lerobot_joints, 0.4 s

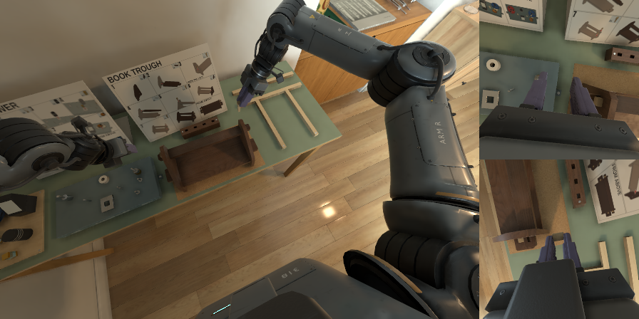R joints 96 38 -97 71 -71 28 39, 608 -203 202, 2 46 -89, 100 -3 0, 17. L joints 116 45 -123 107 -58 -8 -32, 574 253 195, 42 -1 -91, -3 -100 0, 40. Torso joints 417. Base. Camera 211 -22 704, 33 -14 -93, -39 -92 0
{"right_j1.pos": 96.2, "right_j2.pos": 37.9, "right_j3.pos": -97.4, "right_j4.pos": 70.7, "right_j5.pos": -71.2, "right_j6.pos": 27.7, "right_j7.pos": 39.2, "right_grip.pos": 18, "left_j1.pos": 116.1, "left_j2.pos": 44.7, "left_j3.pos": -123.0, "left_j4.pos": 107.3, "left_j5.pos": -58.2, "left_j6.pos": -8.1, "left_j7.pos": -31.6, "left_grip.pos": 43, "t1.pos": 417.2, "forward.pos": 0.0, "left.pos": 0.0, "turn_left.pos": 0.0}

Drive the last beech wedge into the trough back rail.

{"right_j1.pos": 96.2, "right_j2.pos": 48.2, "right_j3.pos": -96.7, "right_j4.pos": 86.8, "right_j5.pos": -69.8, "right_j6.pos": 27.5, "right_j7.pos": 45.9, "right_grip.pos": 0, "left_j1.pos": 116.2, "left_j2.pos": 44.7, "left_j3.pos": -123.0, "left_j4.pos": 107.2, "left_j5.pos": -58.4, "left_j6.pos": -8.1, "left_j7.pos": -31.6, "left_grip.pos": 43, "t1.pos": 416.3, "forward.pos": -0.1, "left.pos": 0.0, "turn_left.pos": 0.0}
